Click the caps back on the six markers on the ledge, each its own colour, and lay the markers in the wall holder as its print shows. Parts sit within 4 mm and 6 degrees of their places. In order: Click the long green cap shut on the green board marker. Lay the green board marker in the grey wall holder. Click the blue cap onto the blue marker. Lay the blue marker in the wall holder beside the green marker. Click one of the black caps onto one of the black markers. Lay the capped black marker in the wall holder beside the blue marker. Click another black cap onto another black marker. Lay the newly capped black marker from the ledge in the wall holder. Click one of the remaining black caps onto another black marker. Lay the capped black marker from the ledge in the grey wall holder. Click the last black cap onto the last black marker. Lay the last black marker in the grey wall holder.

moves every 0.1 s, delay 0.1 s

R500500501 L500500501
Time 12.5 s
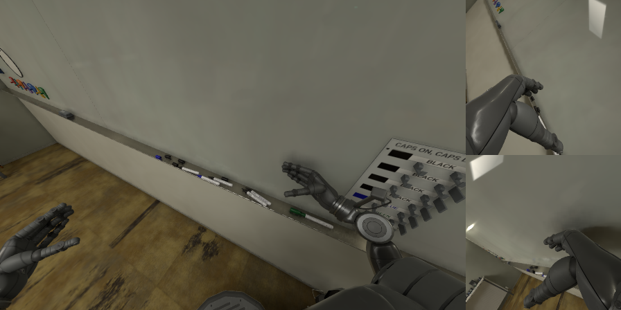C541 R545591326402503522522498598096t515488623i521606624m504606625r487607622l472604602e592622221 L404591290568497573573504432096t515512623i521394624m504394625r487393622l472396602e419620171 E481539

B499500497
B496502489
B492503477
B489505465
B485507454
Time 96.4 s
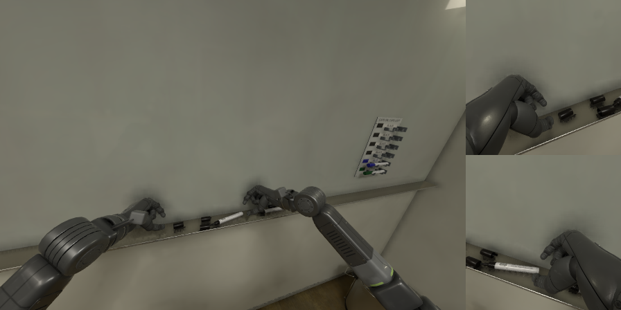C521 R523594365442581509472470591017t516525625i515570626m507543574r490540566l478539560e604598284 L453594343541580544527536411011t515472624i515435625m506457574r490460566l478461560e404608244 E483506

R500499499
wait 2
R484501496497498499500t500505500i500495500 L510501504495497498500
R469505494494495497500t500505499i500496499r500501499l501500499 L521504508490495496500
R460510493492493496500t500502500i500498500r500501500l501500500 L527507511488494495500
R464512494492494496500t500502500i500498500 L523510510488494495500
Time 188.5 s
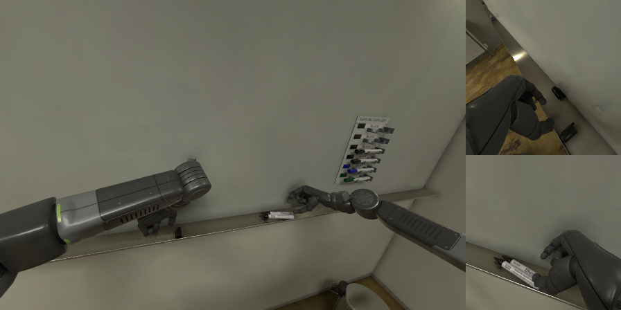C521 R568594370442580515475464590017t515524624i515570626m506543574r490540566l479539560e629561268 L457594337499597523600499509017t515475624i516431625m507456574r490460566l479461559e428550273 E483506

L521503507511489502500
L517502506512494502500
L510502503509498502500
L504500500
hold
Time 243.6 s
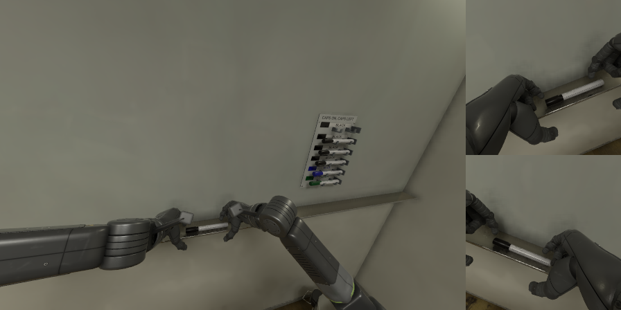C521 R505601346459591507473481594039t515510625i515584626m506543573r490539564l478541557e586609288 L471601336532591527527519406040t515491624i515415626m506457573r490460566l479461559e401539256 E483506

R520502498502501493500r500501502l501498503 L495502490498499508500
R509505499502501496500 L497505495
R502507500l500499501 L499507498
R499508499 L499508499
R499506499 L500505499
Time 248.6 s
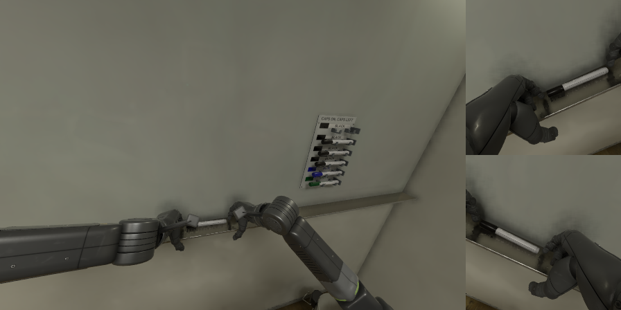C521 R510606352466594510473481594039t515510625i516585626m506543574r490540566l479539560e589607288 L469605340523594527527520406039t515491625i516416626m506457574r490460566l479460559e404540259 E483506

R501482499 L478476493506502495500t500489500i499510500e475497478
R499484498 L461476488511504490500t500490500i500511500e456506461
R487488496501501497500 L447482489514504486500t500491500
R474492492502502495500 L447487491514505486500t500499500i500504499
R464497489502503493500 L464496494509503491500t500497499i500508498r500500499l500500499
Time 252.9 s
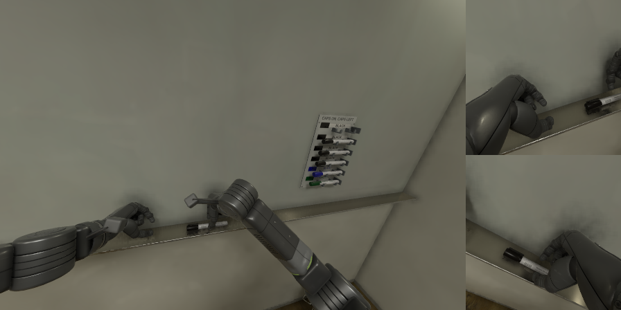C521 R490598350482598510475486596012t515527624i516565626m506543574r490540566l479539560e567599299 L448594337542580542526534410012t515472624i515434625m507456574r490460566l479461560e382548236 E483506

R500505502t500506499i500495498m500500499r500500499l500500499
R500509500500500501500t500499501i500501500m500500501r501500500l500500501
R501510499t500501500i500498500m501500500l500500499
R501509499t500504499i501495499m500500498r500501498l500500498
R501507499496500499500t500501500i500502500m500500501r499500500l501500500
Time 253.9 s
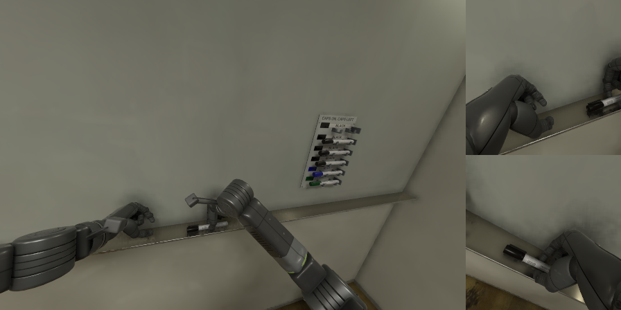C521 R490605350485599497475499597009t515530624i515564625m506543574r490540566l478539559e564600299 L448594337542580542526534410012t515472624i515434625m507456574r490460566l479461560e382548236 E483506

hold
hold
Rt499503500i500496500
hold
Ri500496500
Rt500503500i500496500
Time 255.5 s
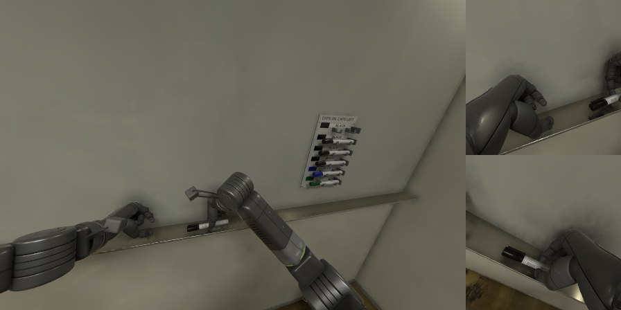C521 R491601350486599495475501597003t515534624i516559625m507544568r490540560l480539555e563597300 L448594337542580542526534410012t515472624i515434625m507456574r490460566l479461560e382548236 E483506

R502487496516499505500
R503488495519499506500i502491497m500500497r500501498l500501498
R502490496515499504500
R501494497508499502500
Ri501491497m500501498r500501499l500501499 L501499500
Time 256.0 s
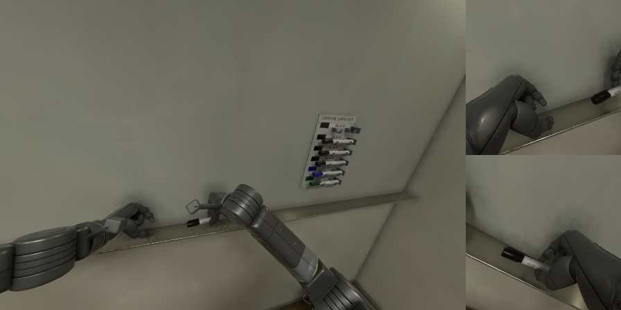C521 R491595349479596520474475593003t515534624i516559625m507544564r490541558l479540552e569601298 L448594337542580542526534410012t515472624i515434625m507456574r490460566l479461560e382548236 E483506

hold
hold
R516497502503501501500r499501499l500501499e517500497
R532494504507501503500
R546489507509501504500
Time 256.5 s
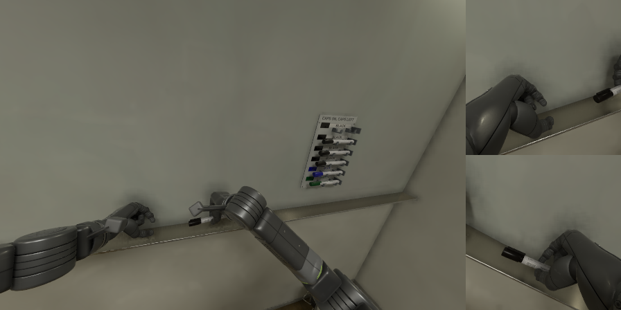C521 R495594350478595523474472592003t515534624i516559625m507545562r490542556l478542551e572601298 L448594337543580542526534410012t515472624i515434625m507456574r490460566l479461560e383548236 E483506

R550486507508501504500
R552482507508501503500
R551479505509501503500
R550476505509501503500
R548474504508501504500
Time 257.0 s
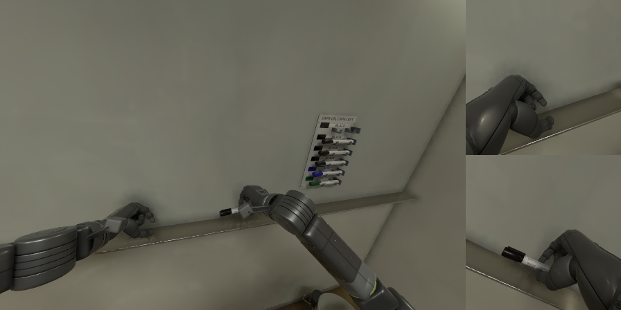C521 R519586354473589538478456587003t515534624i516559625m507545562r490542556l478542551e594601289 L448594337542580542526534410012t515472624i515434625m507456574r490460566l479461560e382548236 E483506

R547472504508501504500e539486479
R546470503509501503500
R545468503509502503500
R544467503509502503500
R543467503508501503500
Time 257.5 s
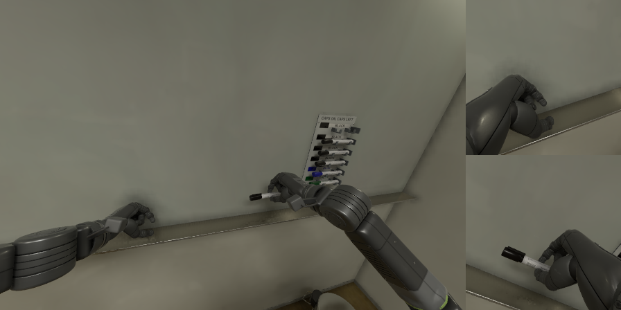C521 R542571356469580551483443580003t515534624i516559625m507545562r490542556l478542551e613595278 L448594337542580542526534410012t515472624i515434625m507456574r490460566l479461560e382548237 E483506

R543465503509501503500
R542464503509501504500
R541463503509501504500
R540463504508501503500
R539463504508502503500
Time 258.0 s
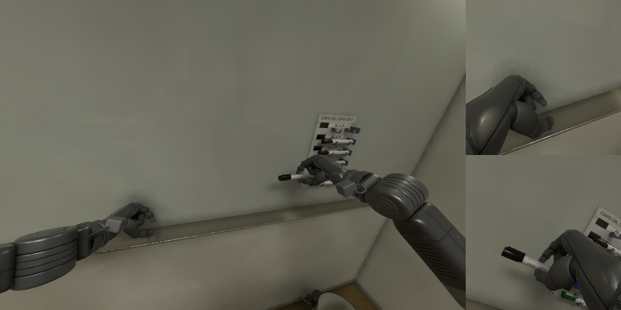C521 R563554359465570563488430571003t515534624i516559625m507545562r490542556l478542551e625587267 L448594337542580542526534410012t515472624i515434625m507456574r490460566l479461560e382548237 E483506

R539462505509502504500
R538463505509501504500
R538462506509501503500
R538462507509501503500
R538462509509501503500
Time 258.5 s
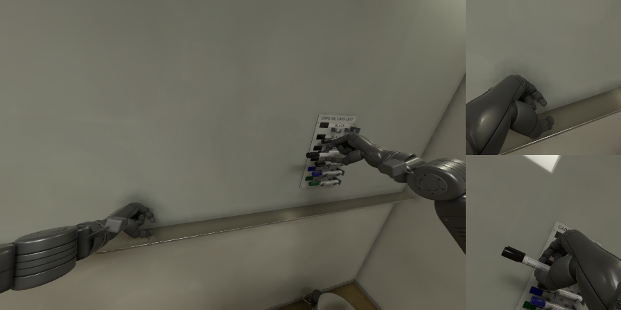C521 R583535363463557573494420560003t515534624i516559625m507545562r490542556l478542551e629582264 L448594337542580542526534410012t515472624i515434625m507456574r490460566l479461560e382548237 E483506

R537463512508501503500
R533467514
R531472516502501501500
R528477518
R523483520
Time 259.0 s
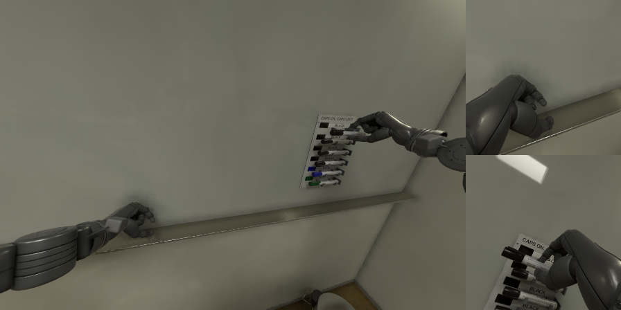C521 R601519370462550578497415553003t515534624i516559625m507545562r490542556l478542551e629573266 L447594337542580542526534410012t515472624i515434625m507456574r490460566l479461560e382548237 E483506

R515489522
R504494524
R495497523
R492498519
R494501512
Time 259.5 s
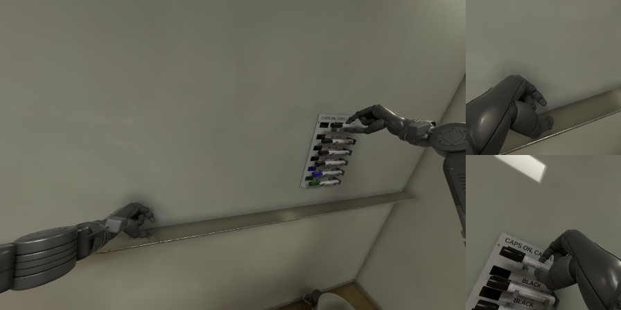C521 R605515382462550578497415553003t515534624i516559625m507545562r490542556l478542551e620569280 L447594337542580542526534410012t515472624i515434625m507456574r490460566l479461560e382548236 E483506

R498505505
R499508501
R500507499
R499505498
hold
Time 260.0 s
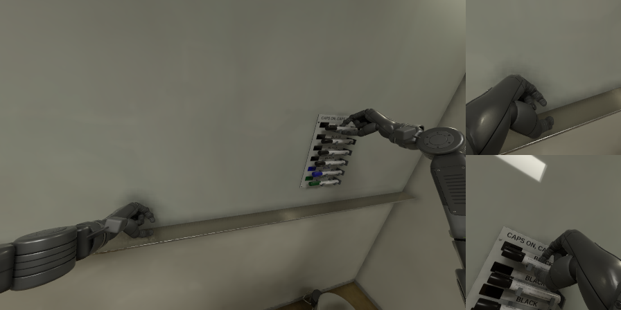C521 R604519385462550578497415553003t515534624i516559625m507545562r490542556l478542551e618571281 L448594337542580542526534410012t515472624i515434625m507456574r490460566l479461560e382548236 E483506

hold
hold
Rt502505499i501495499 L499497492501500500500t500506500i500494500
Rt500501500i500499500 L498494486503500501500t500509500i500492500
R500497496t500499500i500501500 L497492480504500501500i500493500
R502495492t500498500i500501500 L497492478504500501500e491500483
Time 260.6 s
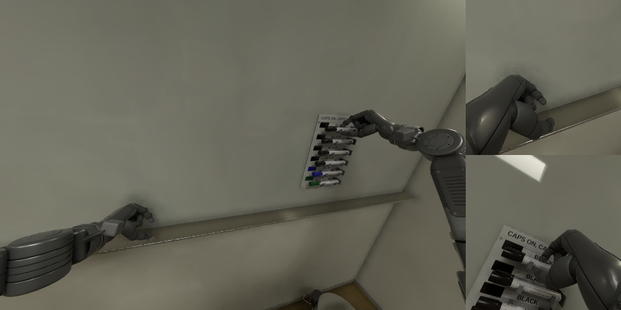C521 R604519385462549578497415553004t515534624i516561626m507545562r490542556l478542551e619571281 L447593334542580544526536410019t515477624i515429625m507456574r490460566l479461560e380548234 E483506

R505491488t500498500i500502500 L498491476503500501500
R506490483500499500500t500497500i500502500 L498490476503500501500
R504493477496496500500t500493500i499507499m500499504r500500503l500499503 L498491476503500501500
R499499472491492501500r500499504 L497492477504500501500
R489505469488490502500t500495500i499505500m500500506r500498508l501498506 L497492477504501501500
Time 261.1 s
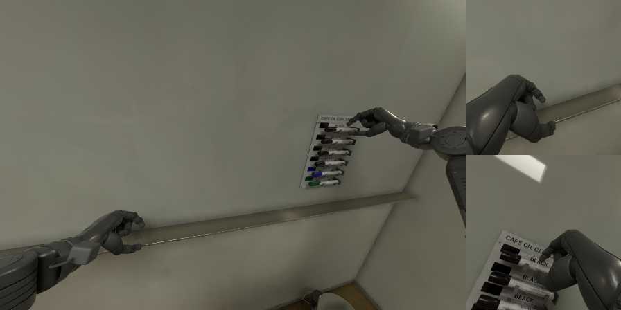C521 R606517379460551576496416554009t515530624i516564625m507545563r490542557l478542551e622570278 L446589324540578549526542413025t515481624i515426625m507456574r490460566l479461560e376549225 E483506

R478511469488489502500m499500506l501499503 L497492477504501501500
R468514474488489502500m499500503l500500503 L498492480503500501500
R464515479488489502500m500500502r500500502l500500502 L499494484503500500500
R461516484487489502500m500500502r500500502 L499496491502500500500
R462516487488489502500
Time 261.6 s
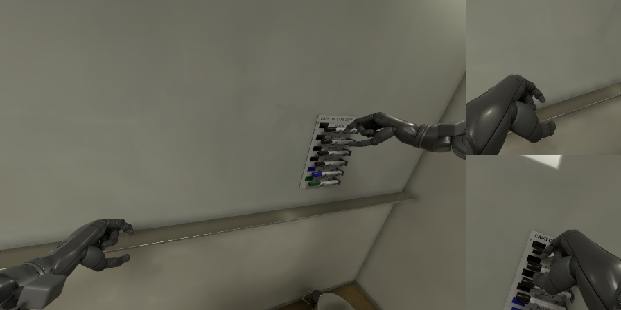C521 R595523365446563556488428569017t514525624i515570625m506544570r490540565l478540557e626570273 L445586314539575553524547415025t515481624i515426625m507456574r490460566l479461560e372552217 E483506

R466513490488489502500m500500502l501500501
R472512493489489502500m500500502
R477516492492493501500m500500502
R480525490495497500500m500500502l500499501
R479533486e517509473
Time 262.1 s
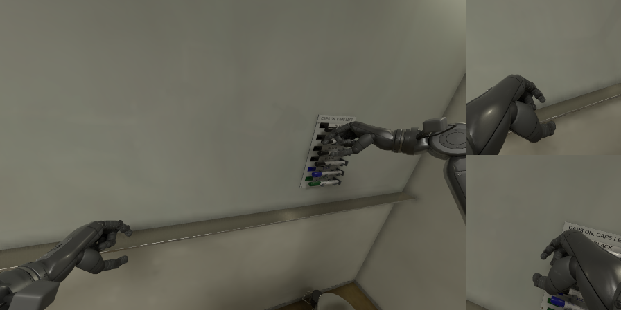C521 R579532360436570533478442578016t514525624i515570625m506543573r490540566l479540559e623572276 L445586313539575554524548416025t515481624i515426625m507456574r490460566l479461560e372552216 E483506

R476538485498500500500
R473542484498500499500
R473543484497500499500
R474543485497500499500
R474543485
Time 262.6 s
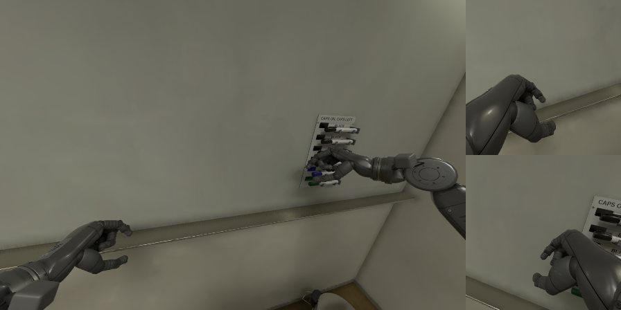C521 R567551353437572530477446581016t514525624i515570625m506543574r490540566l478539559e631575262 L445585313539575554524548416025t515481624i515426625m507456574r490460566l479461560e372552216 E483506

R473544485498500499500
R474543484497500499500
R474542484497500499500
R474541485
R478535487498500499500
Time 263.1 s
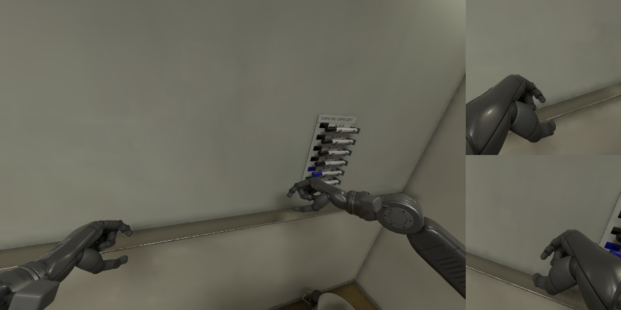C521 R554574346438574527477450583016t514525624i515570625m506543574r490540566l478539559e631587256 L445586313539575554524548416025t515481624i515426625m507456574r490460566l479461560e372552216 E483506

R482528489497500499500
R490515493
hold
R500499499
hold
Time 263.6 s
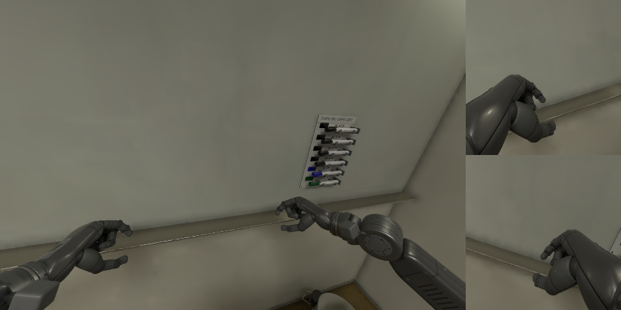C521 R546586342439575525476452585016t514525624i515570625m506543574r490540566l478539559e629592255 L445585313539575554524548416025t515481624i515426625m507456574r490460566l479461560e372552216 E483506

hold
hold
hold
R499498499 L499500498
hold
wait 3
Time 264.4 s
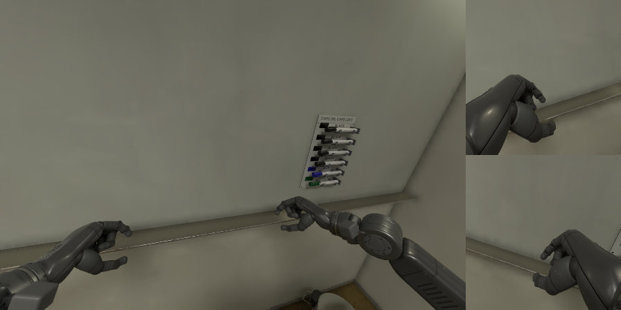C521 R546586342439575525476452585016t514525624i515570625m506543574r490540566l478539559e629592255 L445586313539575554524548416025t515481624i515426625m507456574r490460566l479461560e372552216 E483506

hold
hold
hold
hold
hold
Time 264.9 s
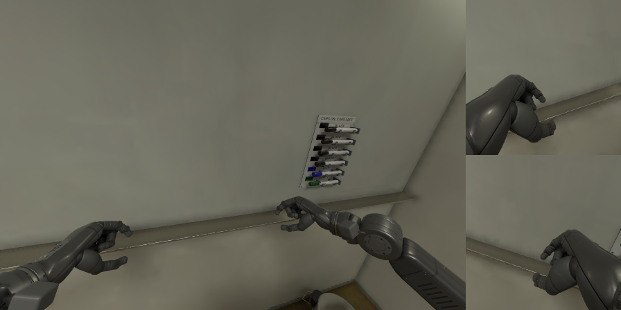C521 R546586342439575525476452585016t514525624i515570625m506543574r490540566l478539559e629592255 L445586313539575554524548416025t515481624i515426625m507456574r490460566l479461560e372552216 E483506

done
